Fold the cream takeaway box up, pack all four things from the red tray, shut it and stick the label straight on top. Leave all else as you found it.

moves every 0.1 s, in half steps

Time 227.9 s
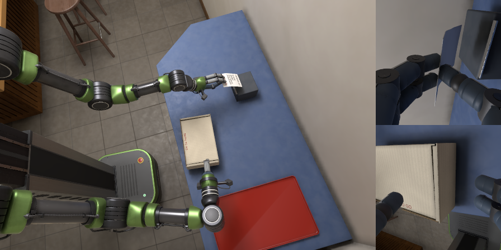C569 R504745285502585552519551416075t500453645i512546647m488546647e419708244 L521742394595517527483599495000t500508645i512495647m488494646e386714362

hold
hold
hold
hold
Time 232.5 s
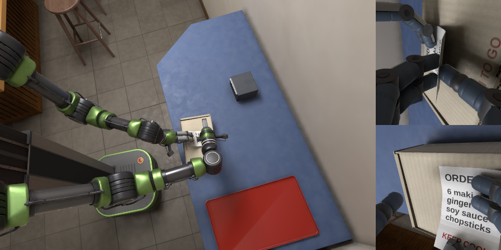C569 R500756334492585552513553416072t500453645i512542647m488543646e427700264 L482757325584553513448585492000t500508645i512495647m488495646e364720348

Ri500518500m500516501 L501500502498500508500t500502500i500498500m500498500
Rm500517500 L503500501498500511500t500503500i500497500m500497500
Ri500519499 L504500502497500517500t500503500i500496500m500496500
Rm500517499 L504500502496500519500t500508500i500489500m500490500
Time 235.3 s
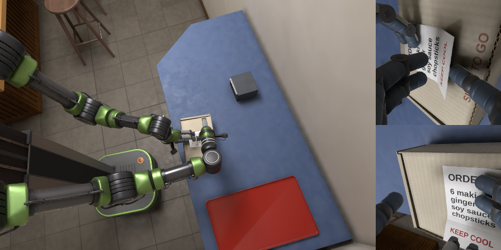C569 R500755334493585553513553416075t500453645i512546647m488547646e427700264 L481758325567574510427568489022t500520645i512481647m488481647e376717346

L480486492501500487500
Ri500524497 L492476491503502476500
L514472496503502469500
L544480509503500476500
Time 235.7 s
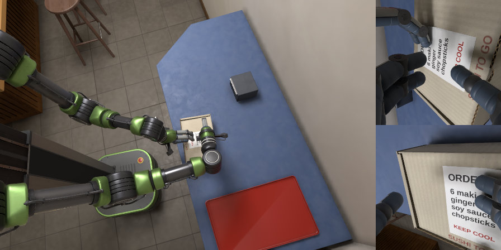C569 R500755334493585553513553416075t500453645i512546646m488547646e427700264 L481753324577563511437577490026t500522645i512479647m488479647e370719347

L568492519
L577510525499500503500
Ri500524497m500517499 L570524523499500513500
L548534514497500517500
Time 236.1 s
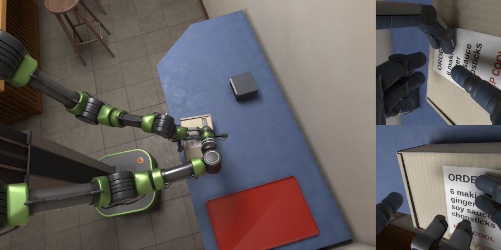C569 R500755334493585552513553416075t500453645i512546646m488547646e427700264 L493755328576564511436576490026t500522645i512479647m488479647e378716346

L521538506497500517500
L493530497
Ri500525497 L472516490
L458510485t500503501
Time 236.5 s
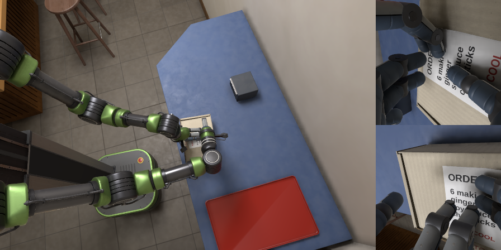C569 R500755334493585552513553416075t500453645i512546646m488547646e427700264 L492759328572569510432573489022t500518644i512479647m488479647e382715345

L453506483501500502500
L454506482t500506502
L457506483t500507502
L468506488t500508502
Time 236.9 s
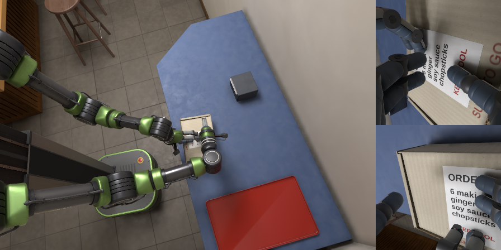C569 R500755334493585552513553416075t500453645i512546646m488547646e427700264 L485759325572569510432573489022t500518644i512479647m488479647e376717346

Rm500516499 L478504493t500509502
R494516494 L488490496502500496500
R494504494 L491476497502500489500t500513502i500497499m500497500
R494494494i500525497 L488458496503500479500t500522501i500488500m500488500
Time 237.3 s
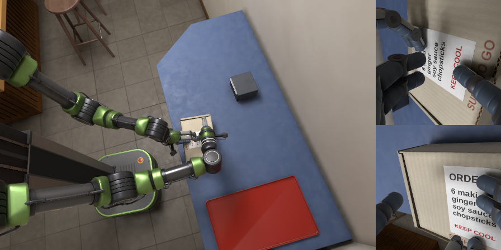C569 R500755335492585553513553416079t500453645i512549647m488550647e426701264 L483757324574566511435575490033t500528646i512478647m488478647e372718346

R492486491 L482442495504500471500t500511501i500496500m500496500
R482488491i500519497m500510499 L473432506507500464500t500506499i500491500m500491500
R476496492i500512498m500503500 L467430522505500461500t500499499i500494500m500494500
R477510494i500505499m500490501 L462436552504500463500t500507499i500486500m500486500
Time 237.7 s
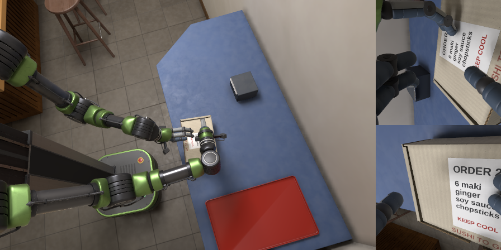C569 R498753333492584553513554417092t500453645i512564645m488561646e424703263 L479745326586549513452587492052t500537646i512468647m488468647e362721349

R483522497i500499500m500486500 L458444578505500468500t500515500i500480500m500480500
R490528499i500495501m500488500 L458450595506500472500t500523500i500475500m500475500
R491530501i500493501m500493500 L459454600505500475500t500525500i500473500m500473500
R491524504i500492502 L459454600505500475500t500524500i500479500m500479500
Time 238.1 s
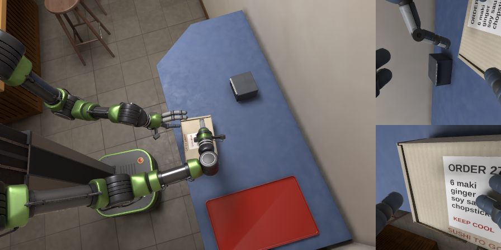C569 R498754332494585552513552416082t500453645i512557644m488547646e423703263 L472736342593533513467594495108t500563646i512438648m488438648e346722354

R491512504i500491503 L461456596503498476500i500487500m500487500
R492494506i500492503 L472468567502498482500t500508499i500491499m500491499
R492474503t500495500i500499502m500504500 L485484534
R495440496t500486500i500511501m500513500
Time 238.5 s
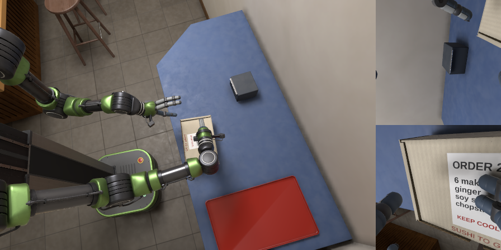C569 R497753334492585553513553416081t500451645i512550647m488548647e422704263 L468731354596524514476597496126t500575646i512426647m488426647e335721355

R493412483t500496500i500502500m500504500 L497498499
R486410450t500491500i500507499m500509500
R476424417t500487500i500512499m500514500
R469442393t500483501i500515500m500520500
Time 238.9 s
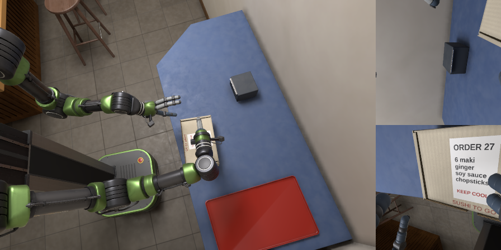C569 R495738324492584553513554417110t500436646i512563647m488563647e419707259 L468731353596524514476597496126t500575645i512426647m488426647e335721355

R467448385i500511500
R467450382t500492499i500508499
R467452382t500496499
R467452382i500503500
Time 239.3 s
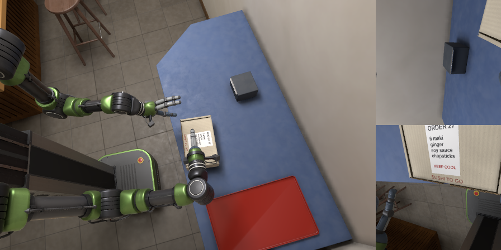C569 R489729304492584554512554417126t500425645i512573646m488574647e412711251 L468731353596524514476597496126t500575645i512426647m488426647e335721355

R469454389
R477468422
R488484460
R495496489
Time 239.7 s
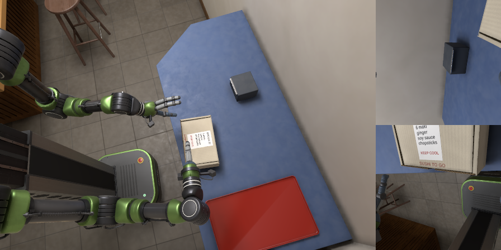C569 R486724291492584554512554417126t500425645i512574647m488574647e410713246 L468731353596524515476597496126t500575645i512426647m488426647e335721355

hold
hold
hold
hold
R494498499 L494498499
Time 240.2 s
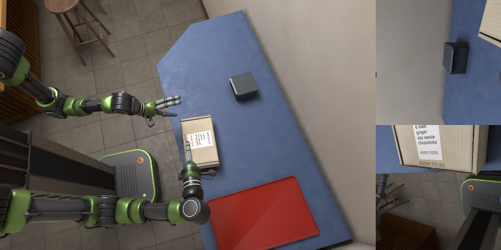C569 R486725291491584554512554417126t500425645i512574647m488574647e410713246 L468731353596524515476597496126t500575645i512426647m488426647e335721355

L493498500
hold
hold
hold
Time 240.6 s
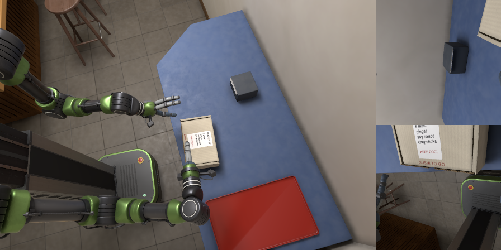C569 R485724291491584554512554417126t500425645i512574647m488574647e410713246 L467731353596524515476597496126t500575645i512426647m488426647e334721356

hold
hold
hold
hold
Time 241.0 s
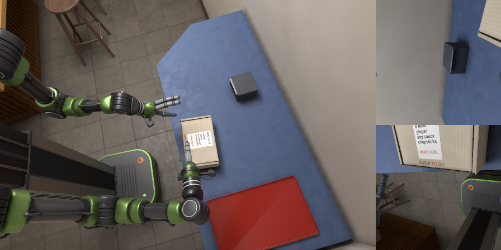C569 R485724291491584554512554417126t500425645i512574647m488574647e410713246 L467731353596524515476597496126t500575645i512426647m488426647e334721355

hold
hold
